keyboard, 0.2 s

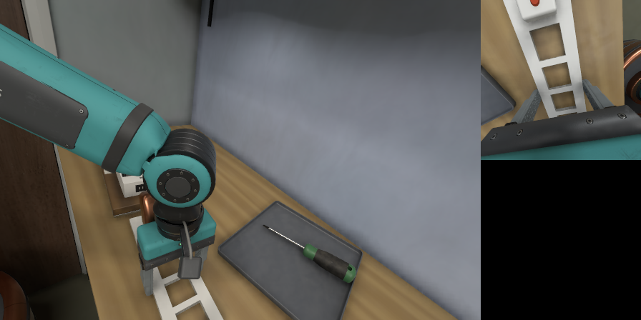R -47 374 249, 0 100 0, -82 0 -58, 80. Camera 389, 9 45 89, 98 -19 0

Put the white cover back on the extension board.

> r8 x6
